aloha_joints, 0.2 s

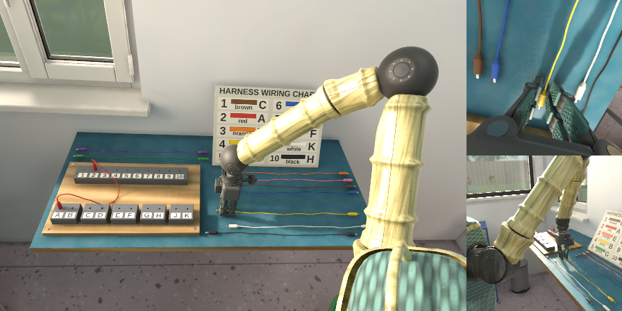R joints 161 32 -1 128 -49 -41 -9, 554 -358 21, 0 1 -100, -62 79 0, 18. Torso joints 465. Base. Camera 204 245 931, 37 -62 -69, -81 -58 10
[2.812, 0.558, -0.011, 2.234, -0.851, -0.709, -0.164, 0.16, 0.465, 0.000, 0.000, 0.000]

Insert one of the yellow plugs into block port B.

[2.812, 0.557, -0.011, 2.234, -0.851, -0.709, -0.164, 0.00, 0.465, 0.000, 0.000, 0.000]
